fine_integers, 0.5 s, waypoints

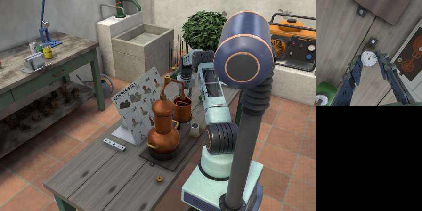R 444 -502 841, 0 0 -100, 70 71 0, 34. Base. Camera -194 738 1787, 46 -68 -57, -84 -55 -2
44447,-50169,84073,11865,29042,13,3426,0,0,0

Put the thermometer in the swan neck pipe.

47342,-41194,100086,11909,29133,-66,2361,4,-6,0
